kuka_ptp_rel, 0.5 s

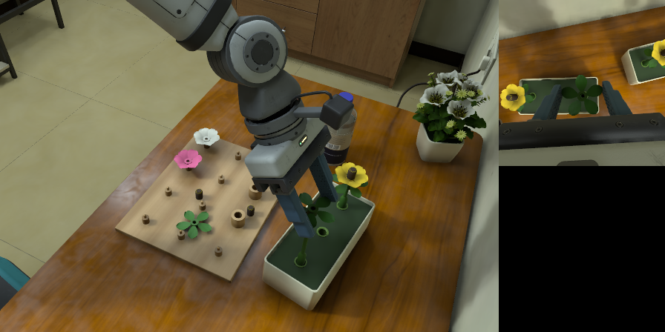R joints -36 48 83 143 -28 63, 681 378 183, 52 3 -86, 5 -100 0, 59. Torso joints 524. Camera 803 25 631, -38 58 -72, 81 58 4

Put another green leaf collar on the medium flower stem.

PTP_REL {A1 0.02, A2 2.04, A3 -0.04, A4 -2.47, A5 1.57, A6 2.74}
GRIP(56.5)
